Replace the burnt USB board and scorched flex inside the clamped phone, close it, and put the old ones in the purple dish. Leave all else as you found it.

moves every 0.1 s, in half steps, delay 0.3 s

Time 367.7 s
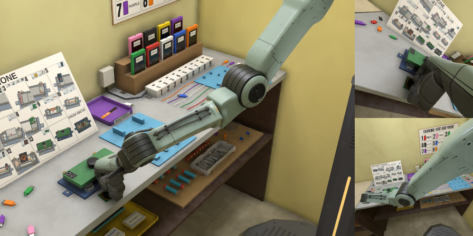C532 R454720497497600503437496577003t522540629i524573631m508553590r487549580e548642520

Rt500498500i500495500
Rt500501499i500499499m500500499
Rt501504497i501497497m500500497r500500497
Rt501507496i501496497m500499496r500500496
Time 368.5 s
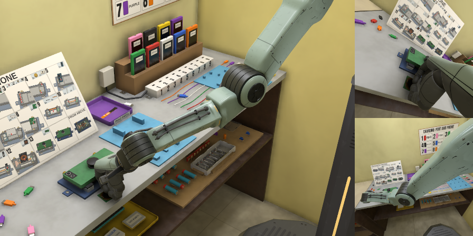C532 R454720498498600503437497577000t522544629i525566630m508553587r487549577e547642521

R500494500m500500496r500500497
R500488500m500500496r500501497
R500482500
R500480500m500501497r500501497
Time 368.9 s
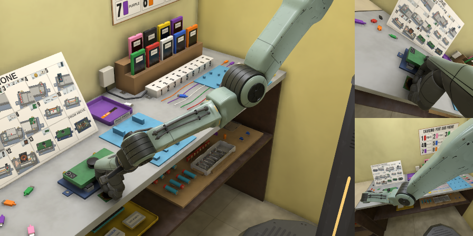C532 R454720498498600502437497577000t522544629i525566630m508553581r487549573e548643521

R500478500
R500484502
R500492500m500500499r500502498
hold
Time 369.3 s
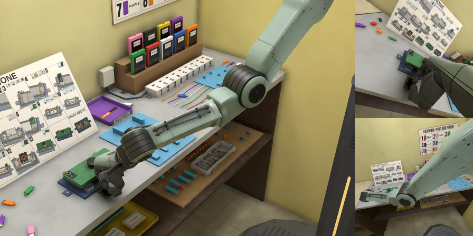C532 R454717498498600502437497577000t522544629i525566630m508553578r487550570e548643521

hold
hold
R500480502500498500500
R500458508500496500500
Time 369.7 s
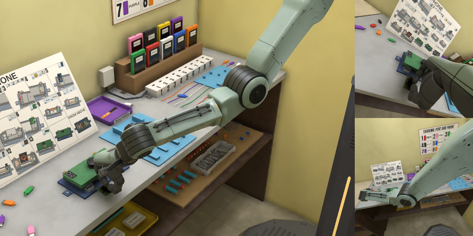C532 R454714498498600502437497577000t522544629i525566630m508554576r487552567e549644521

R500450534498496500500
R499454564498494500500
R499472588500494500500
R499490602500494500500
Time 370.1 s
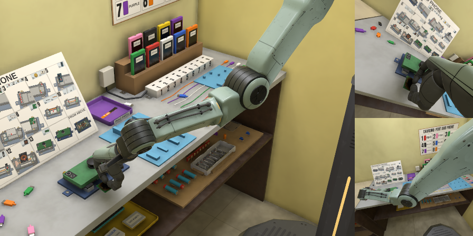C532 R454708499498600502435497576000t522544629i525566630m508554576r487552567e551647525

R497500608500494500500
R497500610500496500500
R499500608498496500500
R499500606500494500500
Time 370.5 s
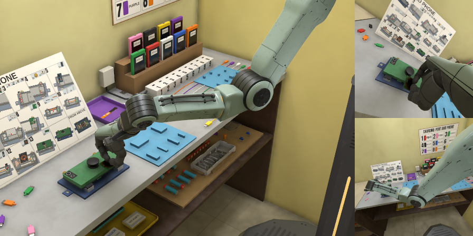C532 R453703519498600501432498573000t522544629i525566630m508554576r487552567e557654537

R499500606500494500500
R497500606500494502500
R495500608500494502500
R495502606500496500500
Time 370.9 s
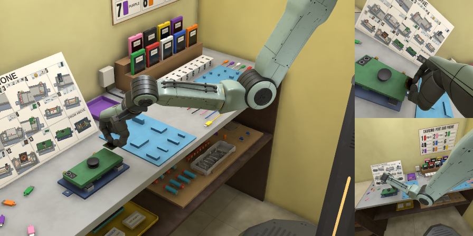C532 R453703543498600500428499570000t522544628i525566630m508554576r487552567e562659548

R487500604500496500500
R479500604500494500500
R469498600500494502500
R459498599500496502500
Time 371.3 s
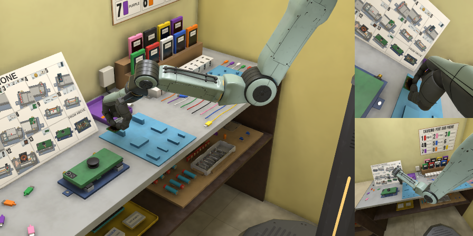C532 R452703567498600499426499567000t522544628i525566630m508554576r487552567e563660556

R457500597500496502500
R455500597500494502500
R455500597500494502500
R457502595500496502500
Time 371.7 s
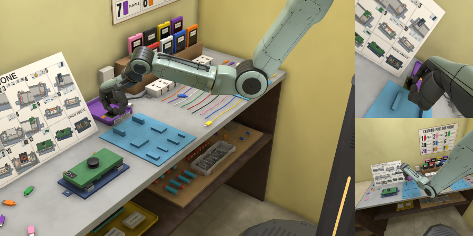C532 R444703590498600498423499563000t522544628i525566630m508554576r487552567e555656565

R461512587500496502500
R467522572500494502500
R479532542
R492534514500498502500
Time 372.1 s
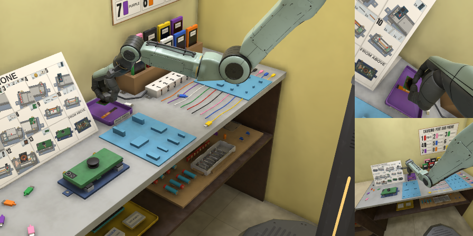C532 R435704611498600498420500560000t522544628i525566630m508554576r487552567e544647576

R498522500
hold
hold
hold
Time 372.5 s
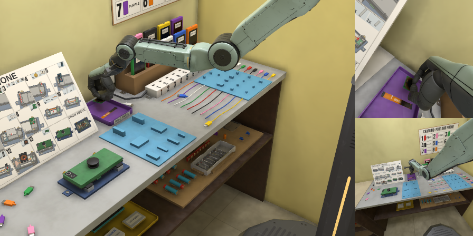C532 R431711619498600497418500558000t522544628i525566630m508554576r487552567e540643580

R502518498500500504500
R504536496500502508500
R504540496
R502530498500500504500t500505498i500496498
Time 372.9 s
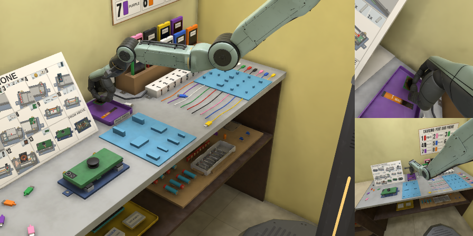C532 R431711619497600497418499558000t522544628i525566630m508554576r487552567e541643580

R500516498t500502499i500499499
Rt500499500i500501500
R500500500
Rt500498500i500501500
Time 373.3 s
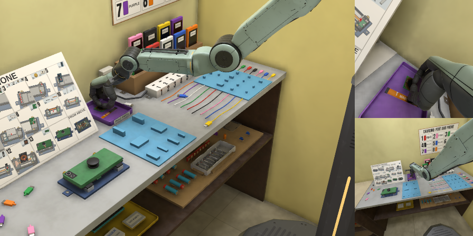C532 R431719619493600497419496558000t522544629i525566631m508554576r487552567e542644579

Rt500496500i499505500m500499504r500498504
Rm500499506r500498505
hold
Ri500501500
